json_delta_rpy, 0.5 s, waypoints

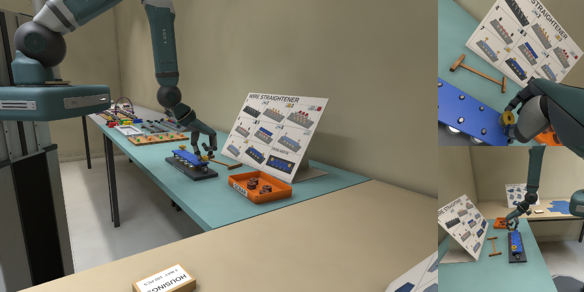R 444 217 69, 0 0 -100, 89 46 0, 9, tips 5 29 123, 18 62 126, 7 44 77. Base. Camera 631 -689 331, -14 96 -24, 99 15 0

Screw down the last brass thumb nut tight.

{"arm": {"position": {"x": 0.8, "y": -3.2, "z": 0.6}, "rotation": {"roll": -0.2, "pitch": 0.0, "yaw": -0.5}, "grip": 0.19, "thumb": {"thumb_x": 12.0, "thumb_y": -6.3, "thumb_z": 1.0}, "index": {"index_x": -3.8, "index_y": 6.5, "index_z": 0.2}, "middle": {"middle_x": 0.0, "middle_y": 0.5, "middle_z": 0.6}}, "base": {"forward": -0.2, "left": 0.0, "turn_left": 0.0}}
